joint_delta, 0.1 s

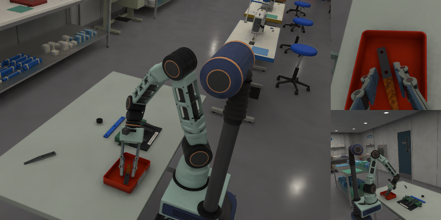R joints -26 14 -45 137 40 63 24, 285 60 890, -17 52 -84, 95 31 -1, 33. Torso joints 279. Base. Camera -122 1035 1828, 24 -83 -51, -93 -34 12

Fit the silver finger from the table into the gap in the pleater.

R477455492482460514569500 B500500500
